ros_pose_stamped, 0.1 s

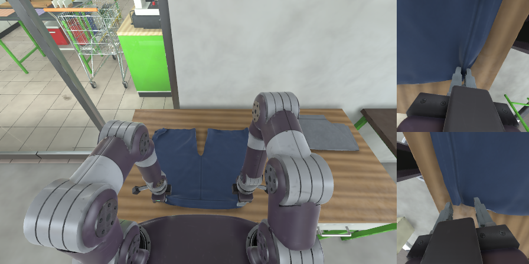R 279 -182 251, -1 0 -100, 100 0 -1, 52. L 286 158 230, 0 1 -100, -100 0 0, 11. Base. Head 0 52. Camera 19 0 1048, 62 0 -79, 0 -100 0
right_pose: {position: {x: 0.2793, y: -0.1824, z: 0.2515}, orientation: {x: -0.707, y: -0.707, z: 0.001, w: 0.003}}
right_gripper: {position: 0.0520}
left_pose: {position: {x: 0.2859, y: 0.1578, z: 0.2301}, orientation: {x: -0.707, y: 0.707, z: 0.002, w: 0.003}}
left_gripper: {position: 0.0109}
base: {forward: 0.0000, left: 0.0000, turn_left: 0.000}
head: {pan: -0.001, tilt: 0.902}

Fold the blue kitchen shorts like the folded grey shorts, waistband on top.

right_pose: {position: {x: 0.2829, y: -0.1825, z: 0.2869}, orientation: {x: -0.710, y: -0.704, z: 0.001, w: 0.003}}
left_pose: {position: {x: 0.2857, y: 0.1579, z: 0.2303}, orientation: {x: -0.707, y: 0.707, z: 0.001, w: 0.003}}
left_gripper: {position: 0.0060}
base: {forward: -0.0001, left: 0.0000, turn_left: 0.000}
